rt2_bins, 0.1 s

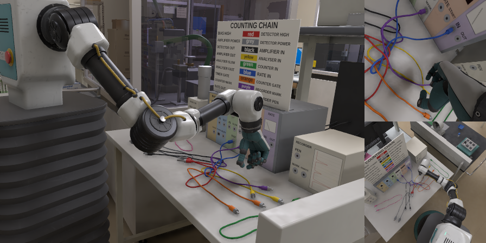R 409 -492 858, -40 -8 -91, 92 0 -40, 16, tips 17 25 106, 17 69 108, 6 43 74, -10 40 66, -21 39 59. Base. Camera -395 -961 1266, 70 66 -27, 69 -72 3

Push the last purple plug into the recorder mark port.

0 128 129 127 125 128 107 211 128 128 128 128 128 128 128 128 128 128 128 128 128 128 128 128 128 128
